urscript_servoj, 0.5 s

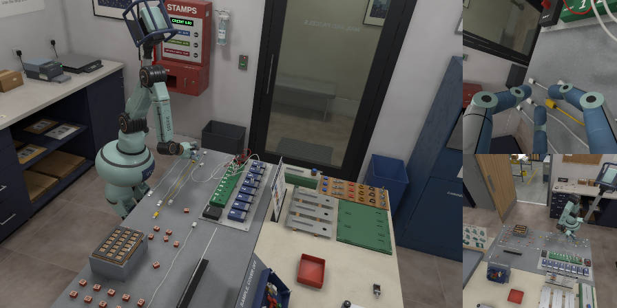R joints 31 19 137 72 68 18, 337 32 995, 29 81 -50, -17 -47 -86, 26, tips 0 -21 146, 18 10 146, -18 11 147. Torso joints 274. Base. Camera 932 -1501 2023, -21 82 -53, 95 29 8
servoj([0.5401, 0.3295, 2.3912, 1.2584, 1.1869, 0.3055])
rq_move(208)
set_thumb([0.000, -0.021, 0.146])
set_index([0.018, 0.010, 0.146])
set_middle([-0.018, 0.011, 0.147])
set_torso([0.274])
set_base([0.000, 0.000, 0.0000])

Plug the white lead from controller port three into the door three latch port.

servoj([0.5368, 0.4794, 2.3734, 1.3121, 1.1475, 0.1740])
set_index([0.019, 0.011, 0.146])
set_middle([-0.019, 0.011, 0.147])
